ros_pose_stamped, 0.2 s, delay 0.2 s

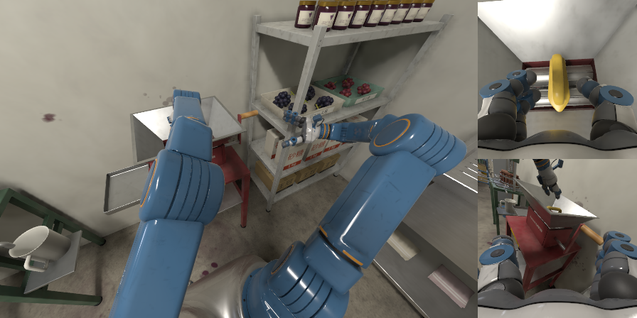R 432 -449 985, 62 78 -7, 76 -58 31, 115, tips 0 -72 116, 15 70 117, -15 70 117. L 661 -101 992, 72 0 -69, 0 -100 0, 51, tips 0 37 116, 16 -36 117, -15 -35 117. Camera 52 -37 1360, 62 -32 -72, -46 -89 0
right_pose: {position: {x: 0.4318, y: -0.4492, z: 0.9847}, orientation: {x: -0.601, y: -0.417, z: -0.653, w: 0.196}}
right_gripper: {position: 0.1146}
right_thumb: {thumb_x: 0.0000, thumb_y: -0.0716, thumb_z: 0.1158}
right_index: {index_x: 0.0153, index_y: 0.0704, index_z: 0.1174}
right_middle: {middle_x: -0.0153, middle_y: 0.0704, middle_z: 0.1174}
left_pose: {position: {x: 0.6606, y: -0.1011, z: 0.9922}, orientation: {x: -0.920, y: 0.001, z: -0.393, w: 0.001}}
left_gripper: {position: 0.0505}
left_thumb: {thumb_x: 0.0000, thumb_y: 0.0374, thumb_z: 0.1159}
left_index: {index_x: 0.0157, index_y: -0.0361, index_z: 0.1174}
left_middle: {middle_x: -0.0153, middle_y: -0.0354, middle_z: 0.1175}

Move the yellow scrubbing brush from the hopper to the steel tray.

right_pose: {position: {x: 0.4317, y: -0.4487, z: 0.9850}, orientation: {x: -0.601, y: -0.417, z: -0.653, w: 0.196}}
left_pose: {position: {x: 0.6645, y: -0.1001, z: 0.9881}, orientation: {x: -0.920, y: 0.001, z: -0.393, w: 0.001}}
left_gripper: {position: 0.0506}
left_thumb: {thumb_x: 0.0000, thumb_y: 0.0374, thumb_z: 0.1158}
left_index: {index_x: 0.0157, index_y: -0.0361, index_z: 0.1173}
left_middle: {middle_x: -0.0153, middle_y: -0.0355, middle_z: 0.1174}
